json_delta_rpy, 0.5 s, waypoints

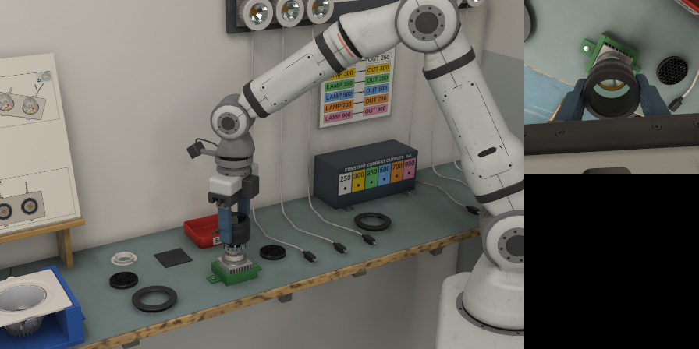R 560 27 98, 0 0 -100, -20 -98 0, 57. Camera 183 1211 724, 24 -89 -38, -96 -27 0

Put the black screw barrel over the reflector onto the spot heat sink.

{"arm": {"position": {"x": 1.4, "y": 0.0, "z": -21.3}, "rotation": {"roll": 0.0, "pitch": 0.0, "yaw": -0.1}, "grip": 0.43}}
